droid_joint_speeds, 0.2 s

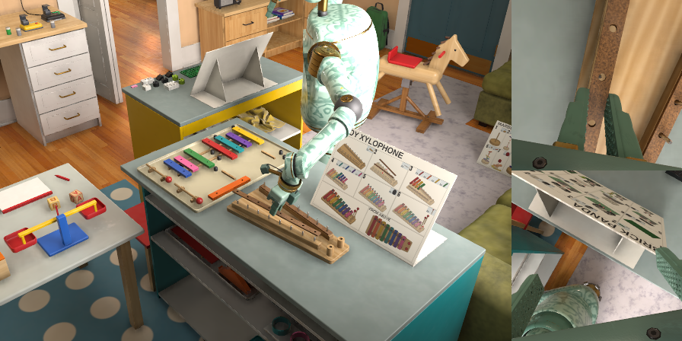R joints 59 125 -18 137 -87 88 -174, 327 -362 384, 41 -2 -91, -2 -100 1, 110. L joints 111 108 -115 58 -91 88 -116, 238 760 86, 29 -19 -94, -56 -83 0, 17. Torso joints 287. Base. Camera 196 2119 1127, 6 -83 -55, -100 -8 0

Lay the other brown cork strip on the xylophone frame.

[0.00, 0.00, 0.00, 0.00, 0.00, 0.00, 0.00, 0.00, 0.09, -0.04, -0.31, -0.07, 0.27, -0.23, 0.01, 1.00, 0.000, 0.000, 0.000, 0.00]
